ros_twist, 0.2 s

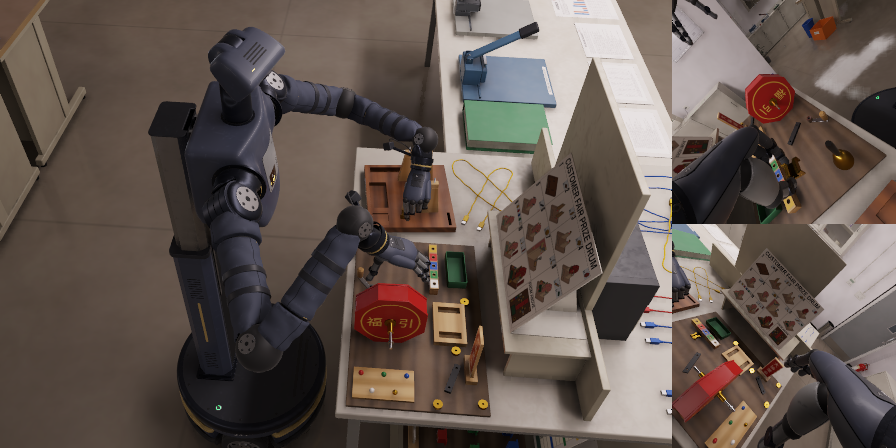R 442 -301 408, 0 0 -100, 97 26 0, 96, tips 15 -12 123, 21 106 124, 4 106 125, -13 107 122, -28 104 102. L 497 124 171, 2 -2 -100, 16 99 -2, 9, tips 15 -30 124, 16 -63 125, 7 -45 63, -10 -43 55, -22 -42 51. Base. Camera 354 -1231 1535, -4 69 -73, 100 7 2

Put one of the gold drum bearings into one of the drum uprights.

right_twist: {linear: {x: 0.000, y: 0.000, z: 0.000}, angular: {x: 0.00, y: 0.00, z: 0.00}}
right_gripper: {position: 0.096}
right_thumb: {thumb_x: 0.000, thumb_y: 0.000, thumb_z: 0.000}
right_index: {index_x: 0.000, index_y: 0.000, index_z: 0.000}
right_middle: {middle_x: 0.000, middle_y: 0.000, middle_z: 0.000}
right_ring: {ring_x: 0.000, ring_y: 0.000, ring_z: 0.000}
right_little: {little_x: 0.000, little_y: 0.000, little_z: 0.000}
left_twist: {linear: {x: 0.051, y: 0.210, z: 0.077}, angular: {x: -0.23, y: -0.11, z: 0.31}}
left_gripper: {position: 0.000}
left_thumb: {thumb_x: 0.000, thumb_y: 0.000, thumb_z: 0.000}
left_index: {index_x: 0.000, index_y: 0.000, index_z: 0.000}
left_middle: {middle_x: 0.000, middle_y: 0.000, middle_z: 0.000}
left_ring: {ring_x: 0.000, ring_y: 0.000, ring_z: 0.000}
left_little: {little_x: 0.000, little_y: 0.000, little_z: 0.000}
cmd_vel: {linear: {x: 0.000, y: 0.000}, angular: {z: 0.00}}
